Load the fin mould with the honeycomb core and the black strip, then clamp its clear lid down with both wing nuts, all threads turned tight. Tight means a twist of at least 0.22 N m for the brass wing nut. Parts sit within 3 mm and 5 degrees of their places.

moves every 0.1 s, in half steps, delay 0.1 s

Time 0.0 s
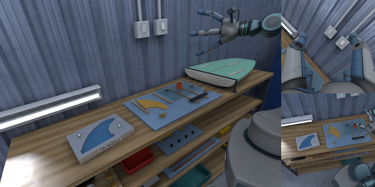C526 R569521443420507559560511579160t500407658i593500658m500593658r407500658e636490345

hold
B499500503
B497500511
B494500523
B492500535
R498500499 B489500546
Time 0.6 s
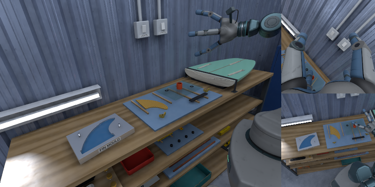C526 R565521440417507556556511582160t500407658i593500658m500593658r407500658e637490346

B487499554
B485499561
B483499566
R500500500 B482499571
B482499575
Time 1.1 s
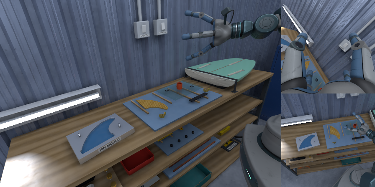C526 R549521423407507535536511593160t500407658i593500658m500593658r407500658e640490347

B481498577
B481498576
B482499573
B483499568
B484499565
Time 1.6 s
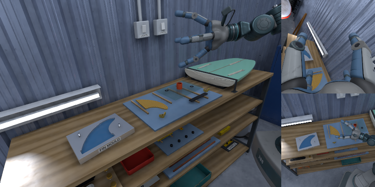C526 R535521397400507507508511599160t500407658i593500658m500593658r407500658e644490351

B485499558
B487499549
B490499539
B493499529
B496499519
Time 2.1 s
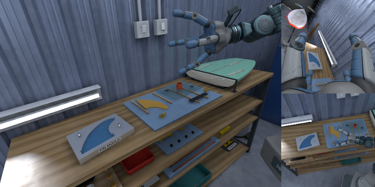C526 R531520378401507487488511599160t500407658i593500658m500593658r407500658e647490354

R502500501 B499499509
R501500503 B504500509
B513500523
R497500498 B524500542
R493502496 B532501557
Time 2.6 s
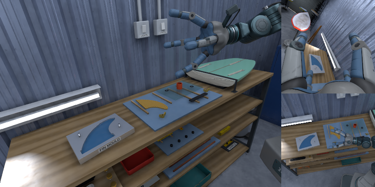C526 R525520371402507481482511598160t500407658i593500658m500593658r407500658e643490355

R496502495 B536502567
R499500497 B537502569
B535502563
B530502554
B522501541
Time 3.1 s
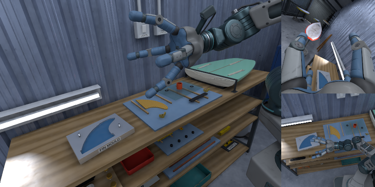C526 R499521337409507459459511591160t500407658i593500658m500593658r407500658e619490350

B513501523
R503498504 B505500505
B501500492
R503500504 B501500483
B502500477
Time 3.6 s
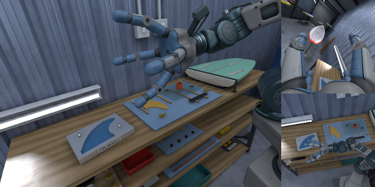C526 R494520329411507454455511589160t500407658i593500658m500593658r407500658e611490347

B503500470
B504500464
R500500500 B504500457
B505500452
B506500446
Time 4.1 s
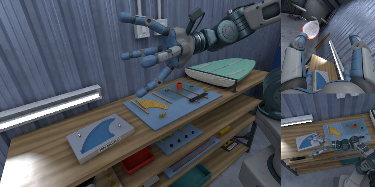C526 R495521344406507467468511594160t500407658i593500658m500593658r407500658e613490346

B506500440
R499500502 B507500435
B508500431
B508500428
B508500424
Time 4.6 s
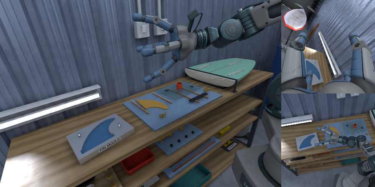C526 R501521370401507491491511599160t500407658i593500658m500593658r407500658e616490343

B508500421
R500500500 B508500419
B509500418
B509499418
B509499418
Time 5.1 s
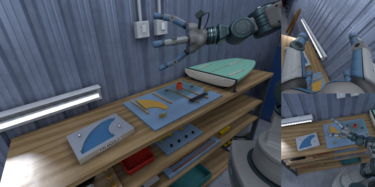C526 R518521399403507521522511597160t500407658i593500658m500593658r407500658e619490339

B509499419
B508499421
B508499423
B508499427
B508500431
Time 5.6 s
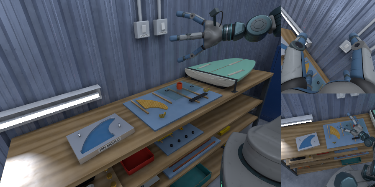C526 R546521423415507552553511584160t500407658i593500658m500593658r407500658e620490332

B507500435
B506500439
B506500445
R498500499 B506500451
B505500457
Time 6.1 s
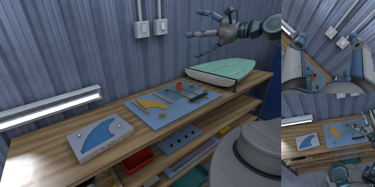C526 R566521433428507569569511571160t500407658i593500658m500593658r407500658e620490329

B504500464
B503500471
B502500478
B501500485
R498500499 B501500493
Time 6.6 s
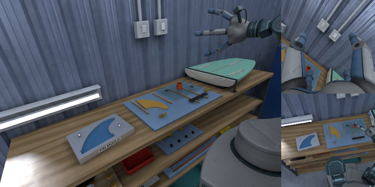C526 R578521437437507577577511563160t500407658i593500658m500593658r407500658e620490327

hold
hold
hold
R497500501t500501500i499500500m500499500r501500500
R485506503497500498500t500512500i488500500m500488500r512500500
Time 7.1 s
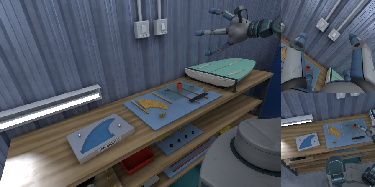C526 R579521437437507577578511562160t500407658i593500658m500593658r407500658e620490326

R467514507491500495500e510500494
R435528514484502491500t500511500i489500500m500489500r511500500e524500497
R410538518479502488500t500510499i490500499m500490499r510500499e530502512
R393544523476502486500t500511500i489500500m500489500r511500500e531508540
R388546525473504487500t500511500i489500500m500489500r511500500e521502569
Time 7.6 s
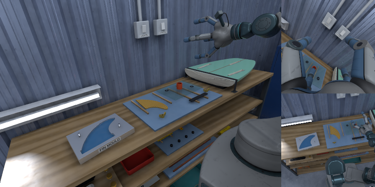C526 R563528440438521576579513560135t500424658i578500658m500578658r422500658e623490327

R386548524473506487500t500512500i489500500m500489500r511500500
R386550517474506485500t500511500i489500500m500489500r511500500
R393560507470506483500t500511500i489500500m500489500r511500500
R404574492467506482500t500505500i490500500m500490500r510500500
R422582468465506481500t500504500i496500500m500496500r504500500
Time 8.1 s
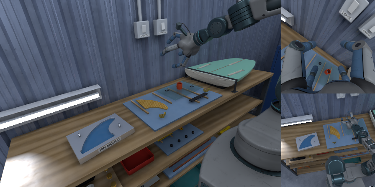C526 R531546444447552567584518552100t500441658i560500658m500560658r440500658e617489355

R438588454465506481500t500501500i500500499m500500499r500500499
R449592449463508480500t500508499i491500499m500491499r509500499
R449592447463508480500t500501500i499500500m500499500r501500500
R450588450465508481500t500508499i487500499m500487499r513500499
R456582452469506483500t500497500i502500500m500502500r498500500
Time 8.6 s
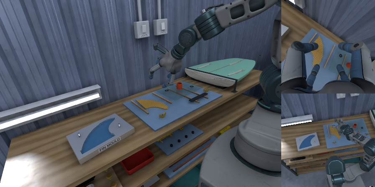C526 R517571430464580548590517539089t500446657i554500657m500554657r446500657e598490368

R468562464476504486500
R480540478484504491500
R491518491493502496500
hold
hold
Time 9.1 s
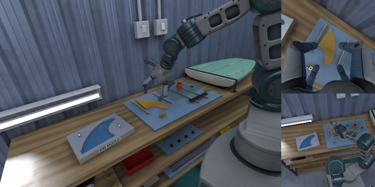C526 R512581424471588538593515535094t500444657i556500657m500556657r444500657e589492372

hold
hold
R494510510494500494500t500504500i496500500m500496500r504500500
R487522520485500490500t500508499i487500499m500487499r513500499
R480530528478500486500t500503500i497500500m500496500r503500500
R478534531476500482500t500512498i482500497m500482497r518500497
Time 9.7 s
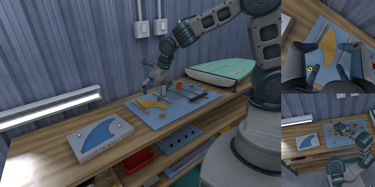C526 R510585427477593530593512533081t500449657i549500657m500549657r451500657e582494377

R475538532476500482500t500498501i504500501m500504501r496500501
R474540534476500482500
R477538533476500482500i509500501r491500501
R479538534476500482500
R482542529481500485500
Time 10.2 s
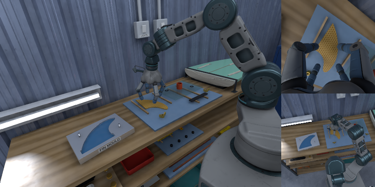C526 R504595436495600507595503532085t500448658i552500657m500552658r448500657e562504393

R487544520485500490500
R492536510492500493500
R498528503
R500516500
hold
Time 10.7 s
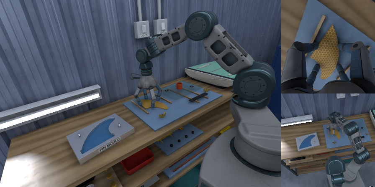C526 R502604438501600500595499532086t500447658i552500657m500552658r448500657e555509400

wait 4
Rm500500499
hold
hold
Ri488500500m500488500r512500500
hold
Ri488500500m500489500r512500500
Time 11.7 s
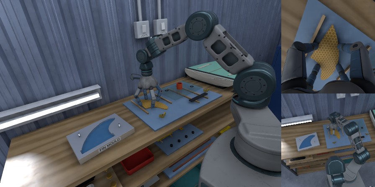C526 R502604438500600500595500532081t500447658i547500658m500547657r453500658e555509400

Rt500507499i496500499m500496499r505500499
Rt500509499i493500498m500492498r508500498
Rt500509498i491500497m500491497r510500497
Rt500506499i490500497m500490497r511500497
Rt500506499i489500497m500488497r513500497
Rt500507499i487500497m500487497r514500497
Rt500508499i486500497m500486497r515500497
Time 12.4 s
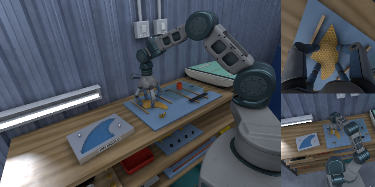C526 R502604438500600500595500532075t500453657i546500657m500546657r453500657e555509400

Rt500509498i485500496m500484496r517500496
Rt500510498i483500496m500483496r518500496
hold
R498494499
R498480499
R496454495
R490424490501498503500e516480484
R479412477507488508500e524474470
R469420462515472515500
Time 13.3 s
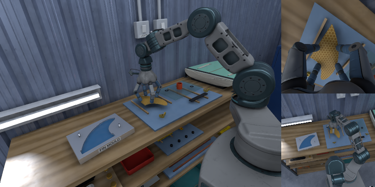C526 R501594437500600500595500532075t500453657i546500657m500546657r453500657e557506397

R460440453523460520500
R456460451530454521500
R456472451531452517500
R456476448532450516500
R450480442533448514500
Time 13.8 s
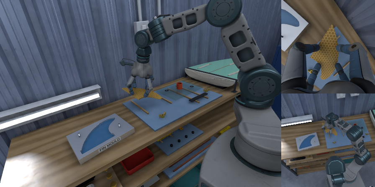C526 R490579426480596518577504564075t500453657i546500657m500546657r453500657e566498384

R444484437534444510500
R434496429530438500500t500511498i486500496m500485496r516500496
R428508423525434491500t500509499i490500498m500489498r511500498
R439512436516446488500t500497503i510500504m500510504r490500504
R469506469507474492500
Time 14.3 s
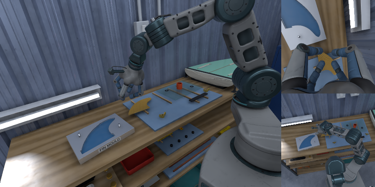C526 R471577406462588527526482595037t500469654i525500652m500524652r476500653e562496375

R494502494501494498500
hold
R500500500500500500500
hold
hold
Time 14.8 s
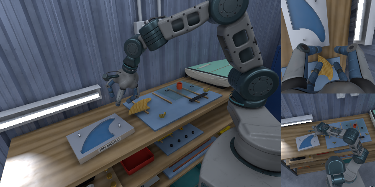C526 R469577404462589526519480596059t500461658i539500657m500539657r461500657e561497375

hold
R512506516498494495500t500492500i509500500m500508500r492500500
R524516534496486486500t500483500i518500500m500517500r483500500
R540526556493476480500r484500500
R549532568490470476500
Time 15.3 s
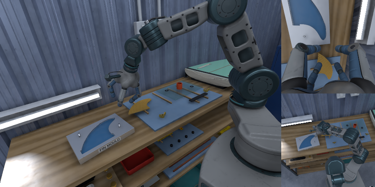C526 R472579407465591523513480597073t500453658i546500657m500546657r455500658e561497377

R551538569488466473500
R544540561487466474500
R535546549486466476500
R526548540485466478500
R517550528486472483500
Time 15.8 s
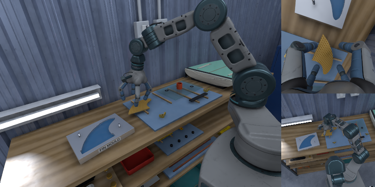C526 R484590423483598505479492597093t500444658i556500657m500556657r444500657e557502390

R511548517491482488500
R507538508497492494500
R503528504
R500516500
hold
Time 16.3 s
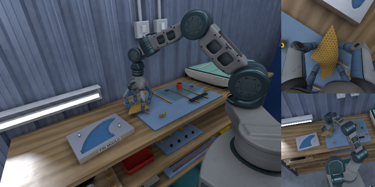C526 R487601428493600496464501593093t500444658i556500657m500556657r444500657e550508397

hold
hold
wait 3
R500500500499500502500t500512500i488500500m500488500r512500500
R500498500496500503500
Rt500504500i493500500m500488500r502500500
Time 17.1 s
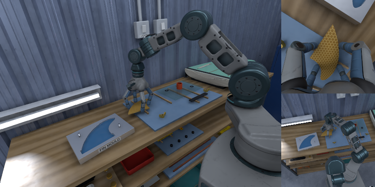C526 R487602428492600495464502593086t500448658i553500657m500552657r446500658e550508398

R500502500499500502500t500501499i497500499m500496499r505500499
Rt500501499i495500499m500496499r506500499
Rt500503499i494500499m500495499r508500499
Rt500503499i493500498m500493498r509500498
Rt500504499i492500498m500492498r508500498
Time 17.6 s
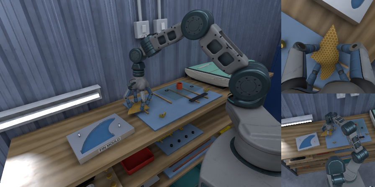C526 R487601428491599495465502593076t500453657i548500657m500547657r453500657e551508398

Ri490500498m500491498r509500498
Rt500505499i489500498m500489498r510500498
Ri488500498m500488498r512500498
Rt500506499i486500497m500487497r513500497
R500502500t500507499i485500497m500486497r514500497
R498488499
R497470496
R492438489502500501500e512484486
R482416479504500505500e520480477
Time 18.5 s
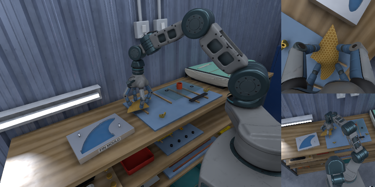C526 R487597427491599495465502593074t500453657i547500657m500547657r453500657e551507397

R467424456514498517500e530466455
R452446439524496527500e538462436
R446464429530494533500
R444474428532494534500
R435484420525492525500
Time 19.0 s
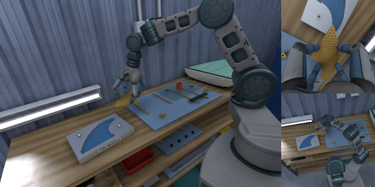C526 R475581413470595512464477590074t500453657i547500657m500547657r453500657e559499385

R426492411514490512500
R428506416499490490500
R432514428487492470500
R436524435481494460500
R437532436481494460500
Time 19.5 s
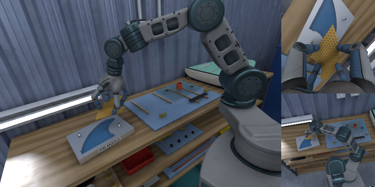C526 R455582390478597509454481587074t500453657i547500657m500547657r453500657e539503376

R443544438484494466500
R449552444490496474500e395560487
R462546458494498483500
R478530474
R490514490498500499500
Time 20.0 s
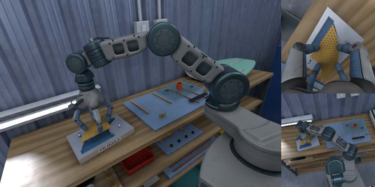C526 R444593377500600501449500586074t500453657i547500657m500547657r453500657e516514374

hold
hold
hold
hold
hold
hold
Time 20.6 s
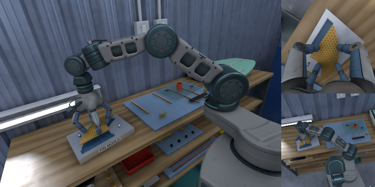C526 R443594377500600500449500586074t500453657i547500657m500547657r453500657e514515373

R501508498499500497500
R502518497498500495500
R501522498498500495500
R500520500498500495500
R499514502
R499512502
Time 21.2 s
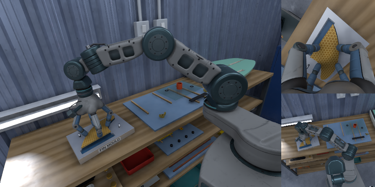C526 R444598376504600499449503586074t500453657i547500657m500547657r453500657e512518374

R498506499
R497502501
R496500503
R499500502501500503500
R500502500502500505500
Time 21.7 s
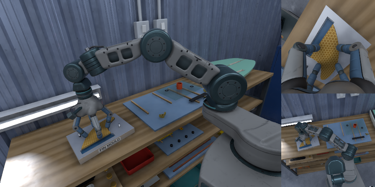C526 R443599377504600499449503586074t500453657i547500657m500547657r453500657e511519374

R503502499502500505500
R502504501
R502504501501500503500
hold
hold
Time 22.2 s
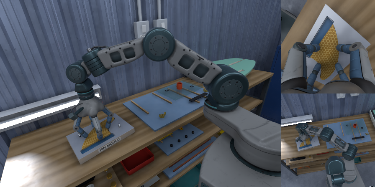C526 R443600377500600500449500586074t500453657i547500657m500547657r453500657e513517374

hold
Ri486500497
Rt500503499i491500498m500491498r509500498
Rt500496500i501500500m500501500r499500500
Rt500492501i507500501m500508501r493500501
Rt500491501i510500501m500510501r491500501
Rt500494501i508500501r492500501
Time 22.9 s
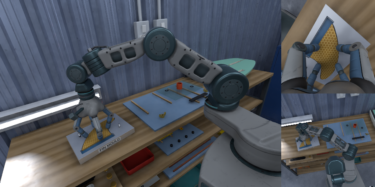C526 R443600377500600500449500586079t500450657i548500657m500548657r452500657e513517374

Rr496500500
Ri501500500
hold
hold
Rm500499500
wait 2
R502482501
R506460501501500503500
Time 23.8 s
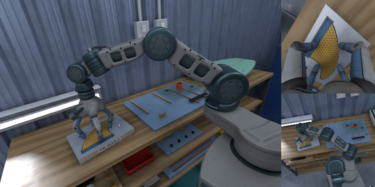C526 R443600377500600500449500586093t500444658i555500658m500556658r444500657e513517374

R530432512504506514500
R561416522507514524500
R591420534510520531500
R609440542513522530500
R621466546514522524500
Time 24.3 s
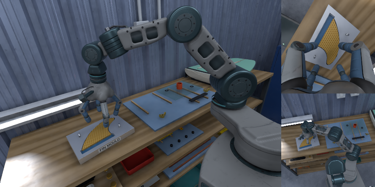C526 R458582383482598507461486591092t500444658i555500658m500555658r444500657e544500374

R626484549514520519500
R626494549514520517500
R626496549513520514500
R626498549511520509500e617484483
R625500551509520500500
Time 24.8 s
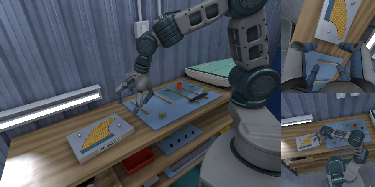C526 R487578395467592523481470593092t500444658i555500658m500555658r444500657e575492372

R625502551507520495500
R622502552506522490500
R622502552506522485500
R623502550504522484500
R623504550506522485500
